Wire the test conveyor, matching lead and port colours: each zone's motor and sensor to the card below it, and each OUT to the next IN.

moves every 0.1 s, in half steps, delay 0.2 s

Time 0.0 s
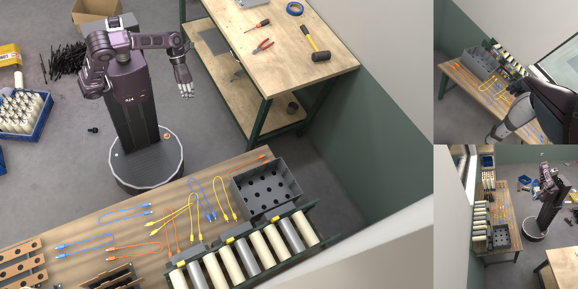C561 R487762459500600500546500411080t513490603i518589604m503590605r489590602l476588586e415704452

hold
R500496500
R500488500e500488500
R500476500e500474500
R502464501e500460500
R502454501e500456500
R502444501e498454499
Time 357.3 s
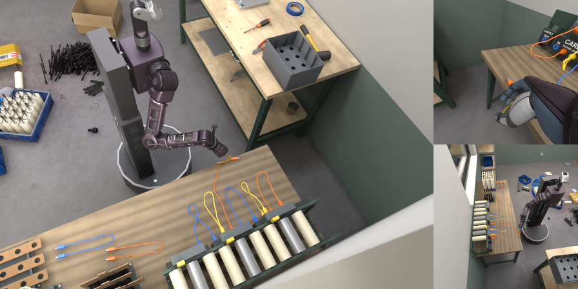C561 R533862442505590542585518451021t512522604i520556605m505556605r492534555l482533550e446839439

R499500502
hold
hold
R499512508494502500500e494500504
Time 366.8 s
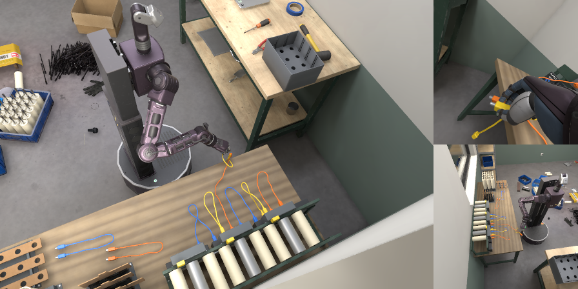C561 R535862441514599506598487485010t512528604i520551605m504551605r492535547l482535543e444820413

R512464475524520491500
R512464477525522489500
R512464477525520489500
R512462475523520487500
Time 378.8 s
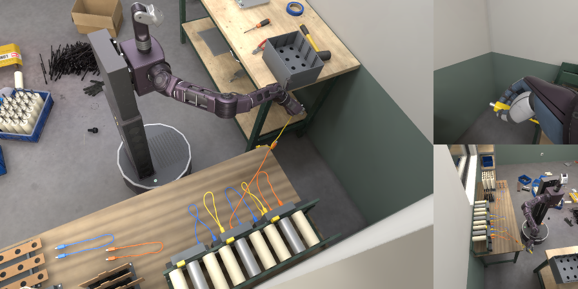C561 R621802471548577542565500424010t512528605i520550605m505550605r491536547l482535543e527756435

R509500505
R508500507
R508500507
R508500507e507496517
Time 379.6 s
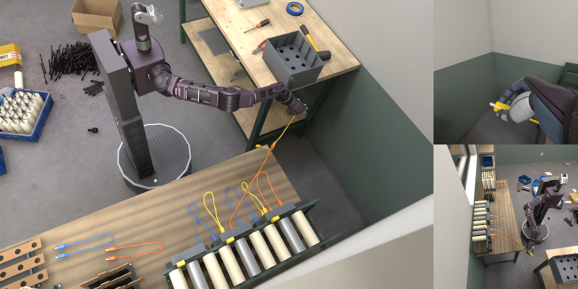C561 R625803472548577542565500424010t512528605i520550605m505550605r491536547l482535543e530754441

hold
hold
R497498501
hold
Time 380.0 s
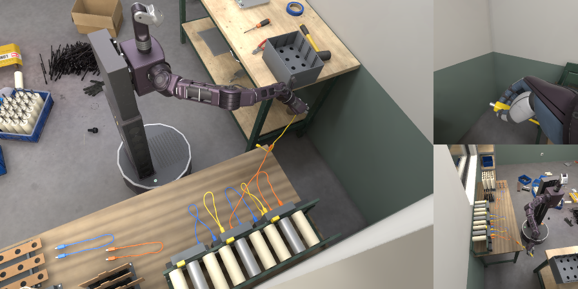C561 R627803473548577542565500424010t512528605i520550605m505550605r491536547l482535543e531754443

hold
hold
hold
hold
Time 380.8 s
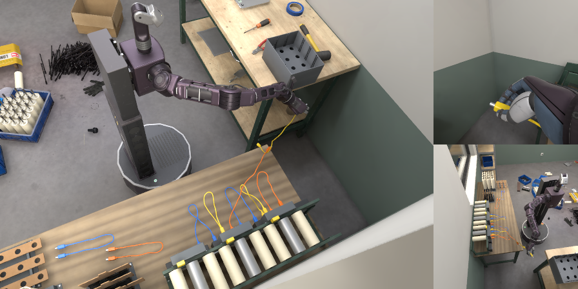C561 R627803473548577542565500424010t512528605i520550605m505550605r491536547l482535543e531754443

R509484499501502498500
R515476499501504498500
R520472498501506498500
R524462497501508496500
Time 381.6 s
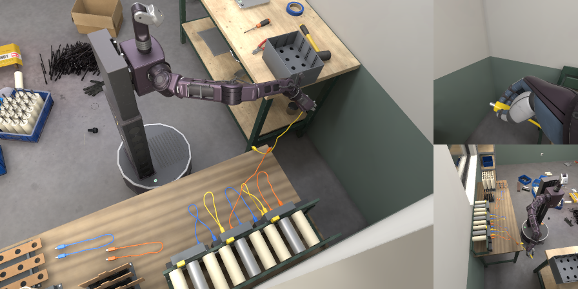C561 R634794472553575540560500420010t512528605i520550605m505550605r491536547l482535543e533753449

R500440487501512498500
R494440485501512498500
R489440488501512496500t503521491m500492496
R485442487501512498500
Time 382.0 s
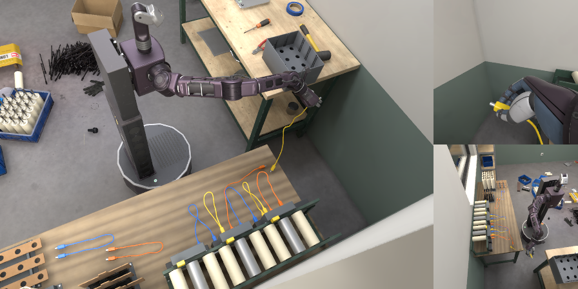C561 R636782469557574536553501415010t513528605i520550605m505550605r491536547l482535543e533750452

R485442487501512498500
R487442487501510498500
R487442487501510498500
R487442487501512498500
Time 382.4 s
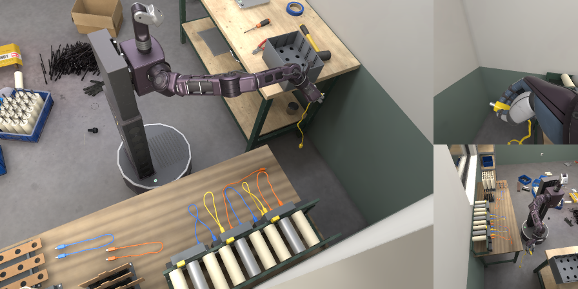C561 R633769466561572531545500411010t512528604i520550605m505550605r491536547l482535543e531744453

R487446487499512497500
R489454490499510497500
R490462492501506498500
R494470494501504498500
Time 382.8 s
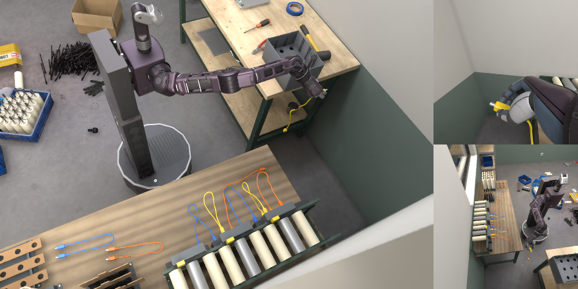C561 R632760463564572527539500408010t512528604i520550605m505550605r491536547l482535543e530741454

R493480496501504498500
R494488498
hold
hold
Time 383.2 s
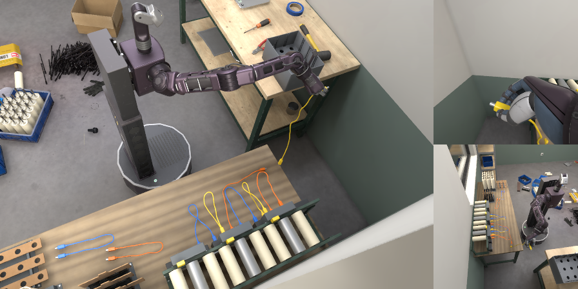C561 R631755462566571525536500407010t512528604i520550605m505550605r491536547l482535543e529739456

hold
hold
hold
hold
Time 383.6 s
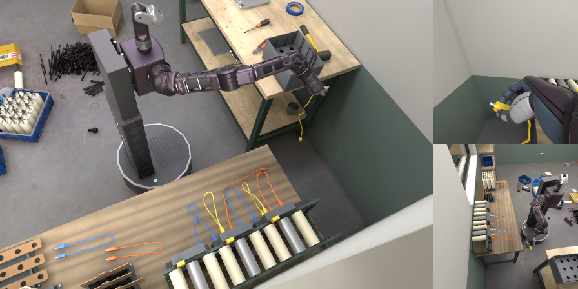C561 R631754462566571525536500407010t512528604i520550605m505550605r491536547l482535543e529739456

hold
hold
hold
hold
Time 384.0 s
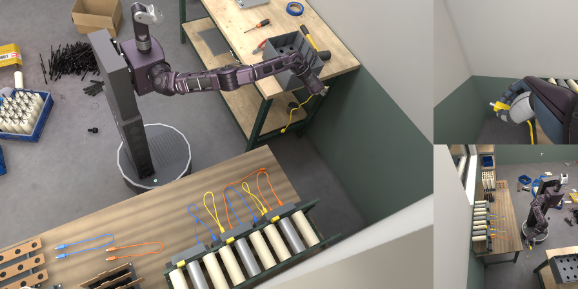C561 R631754462566571525536500407010t512528604i520550605m505550605r491536547l482535543e529739456

hold
hold
hold
hold
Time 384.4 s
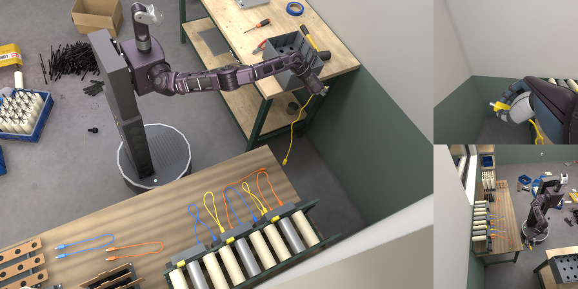C561 R631754462566571525536500407010t512528604i520550605m505550605r491536547l482535543e529739456

hold
hold
hold
hold
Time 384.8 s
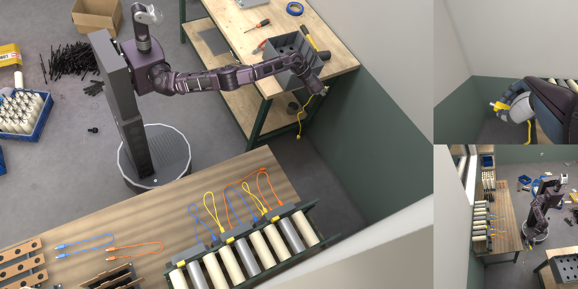C561 R631754462566571525536500407010t512528604i520550605m505550605r491536547l482535543e529739456

hold
hold
hold
hold
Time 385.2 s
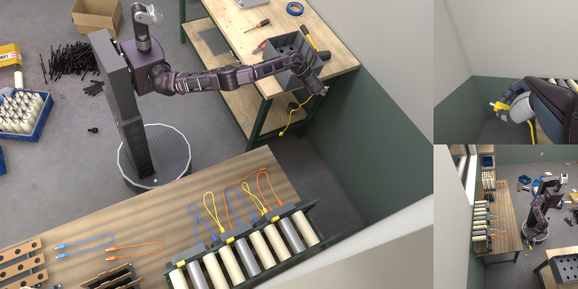C561 R631754462566571525536500407010t512528604i520550605m505550605r491536547l482535543e529739456

hold
R497498501
hold
hold
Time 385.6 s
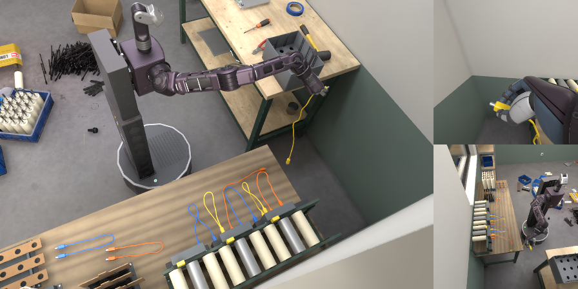C561 R631754462566571525536500407010t512528604i520550605m505550605r491536547l482535543e529739456

hold
hold
hold
hold
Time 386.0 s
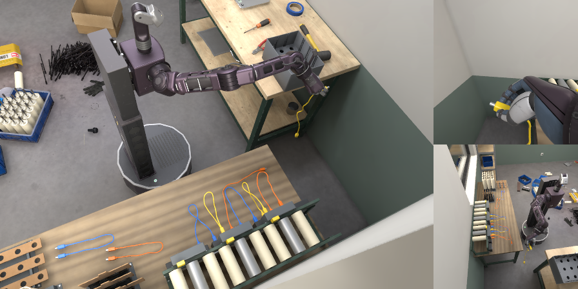C561 R631754462566571525536500407010t512528604i520550605m505550605r491536547l482535543e529739456

hold
hold
hold
hold
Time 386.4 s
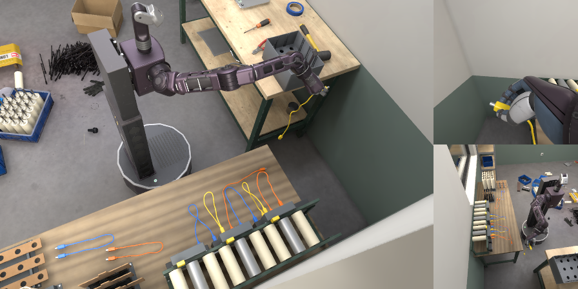C561 R631754462566571525536500407010t512528604i520550605m505550605r491536547l482535543e529739456

hold
hold
hold
hold
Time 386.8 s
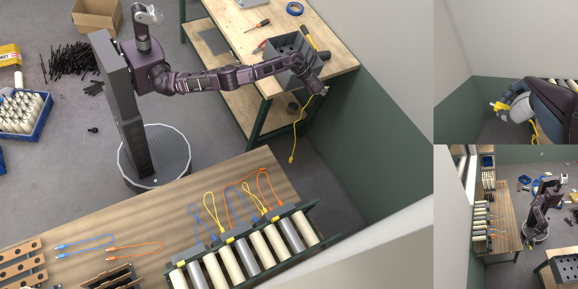C561 R631754462566571525536500407010t512528604i520550605m505550605r491536547l482535543e529739456

hold
hold
hold
hold
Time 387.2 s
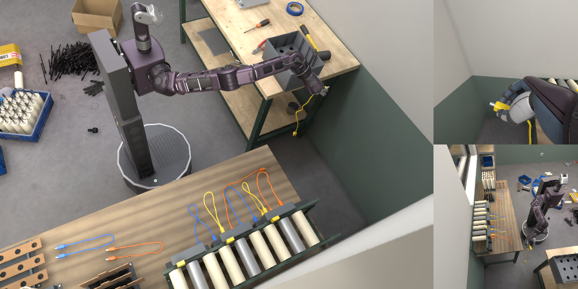C561 R631754462566571525536500407010t512528604i520550605m505550605r491536547l482535543e529739456

hold
hold
hold
hold
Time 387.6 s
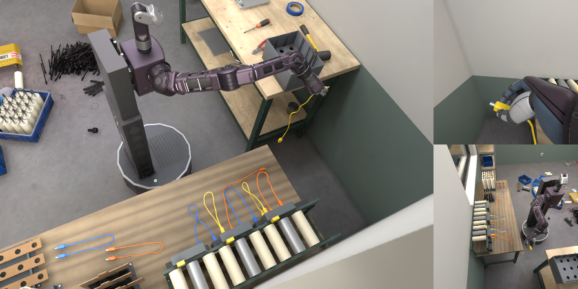C561 R631754462566571525536500407010t512528604i520550605m505550605r491536547l482535543e529739456

hold
hold
hold
hold
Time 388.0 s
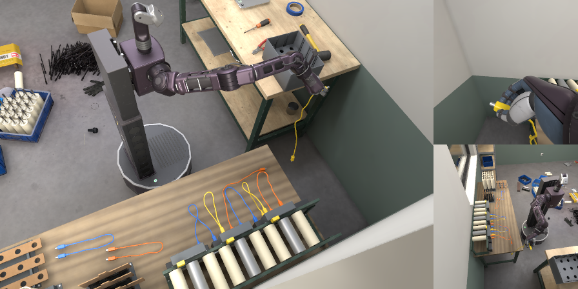C561 R631754462566571525536500407010t512528604i520550605m505550605r491536547l482535543e529739456

hold
hold
hold
hold
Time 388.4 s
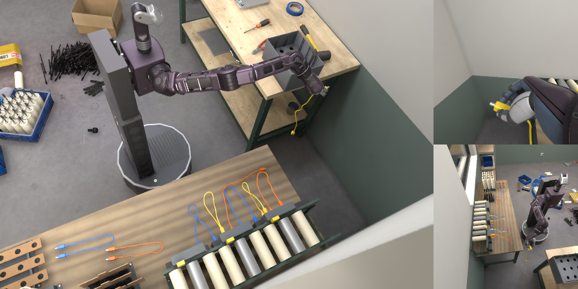C561 R631754462566571525536500407010t513528604i520550605m505550605r491536547l482535543e529739456

hold
hold
hold
hold
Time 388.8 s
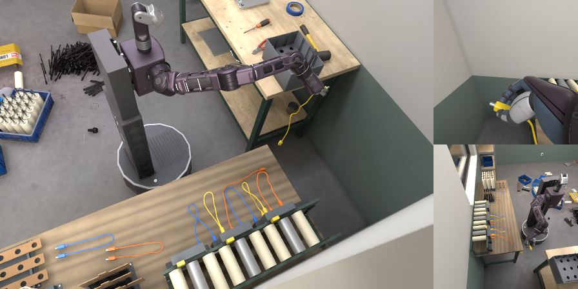C561 R631754462566571525536500407010t512528604i520550605m505550605r491536547l482535543e529739456

hold
hold
hold
hold
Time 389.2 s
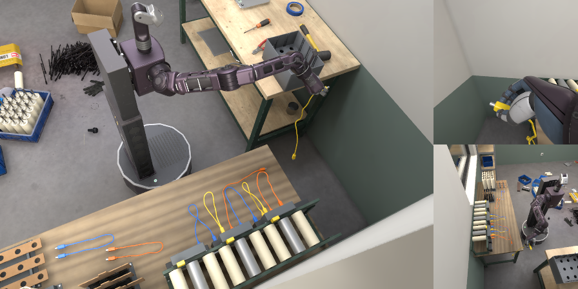C561 R631754462566571525536500407010t512528604i520550605m505550605r491536547l482535543e529739456

hold
hold
hold
hold
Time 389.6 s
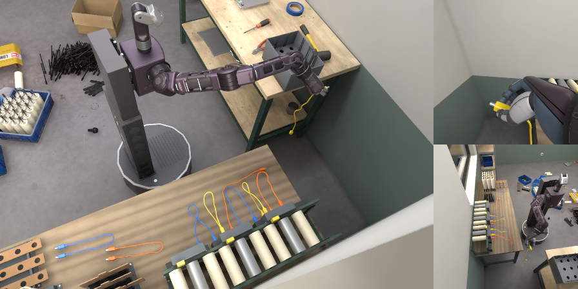C561 R631754462566571525536500407010t512528604i520550605m505550605r491536547l482535543e529739456

hold
hold
hold
hold
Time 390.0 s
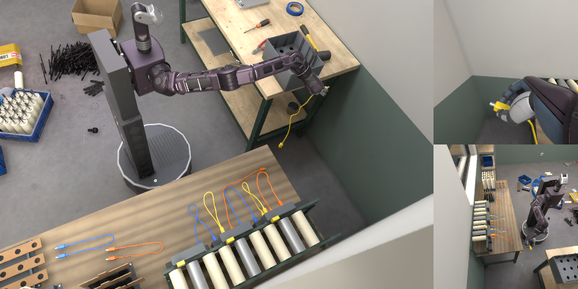C561 R631754462566571525536500407010t512528604i520550605m505550605r491536547l482535543e529739456

hold
hold
hold
hold
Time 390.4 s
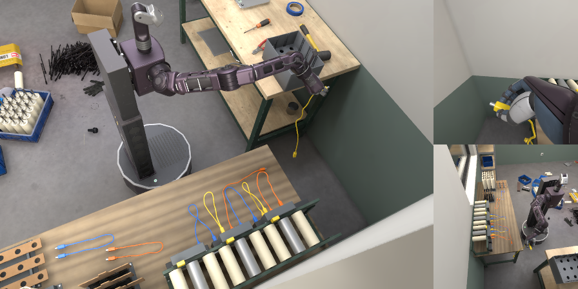C561 R631754462566571525536500407010t512528604i520550605m505550605r491536547l482535543e529739456

hold
hold
hold
hold
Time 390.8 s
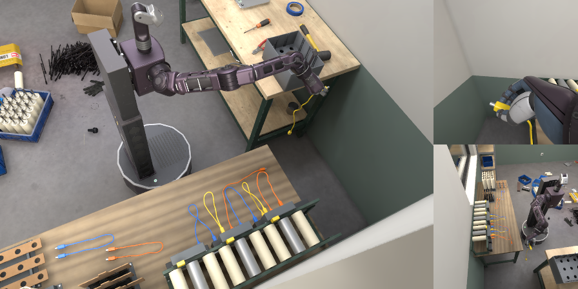C561 R631754462566571525536500407010t513528604i520550605m505550605r491536547l482535543e529739456

hold
hold
hold
hold
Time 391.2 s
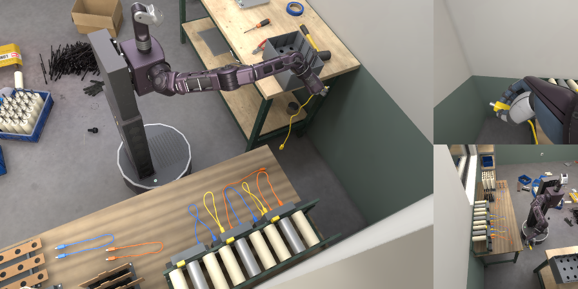C561 R631754462566571525536500407010t512528604i520550605m505550605r491536547l482535543e529739456

hold
hold
Rt503520493
hold
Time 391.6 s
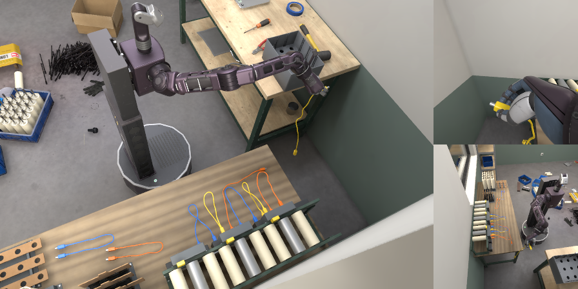C561 R631754462566571525536500407010t512528604i520550605m505550605r491536547l482535543e529739456

hold
hold
hold
hold
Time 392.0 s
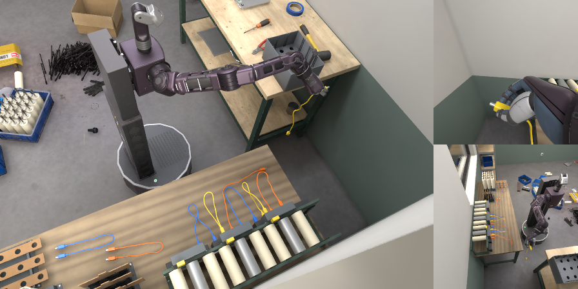C561 R631754462566571525536500407010t512528605i520550605m505550605r491536547l482535543e529739456

hold
hold
hold
hold
